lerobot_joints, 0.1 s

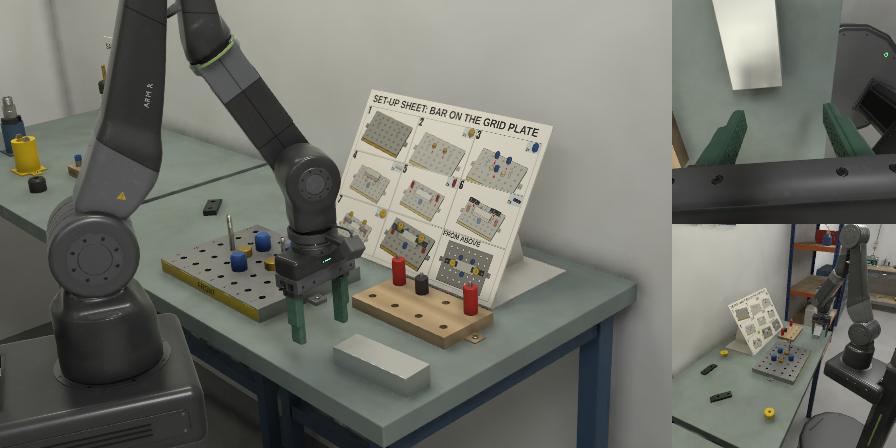R joints 0 28 122 0 30 63, 353 -64 918, 0 0 -100, -89 -46 0, 72. Torso joints 494. Camera 66 -1233 1547, 25 90 -37, 95 -29 -7
{"j1.pos": -0.3, "j2.pos": 27.7, "j3.pos": 122.3, "j4.pos": -0.1, "j5.pos": 30.0, "j6.pos": 63.0, "grip.pos": 66, "t1.pos": 494.1}

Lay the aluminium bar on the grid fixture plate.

{"j1.pos": 0.4, "j2.pos": 27.2, "j3.pos": 121.4, "j4.pos": -0.1, "j5.pos": 31.3, "j6.pos": 62.3, "grip.pos": 66, "t1.pos": 494.2}
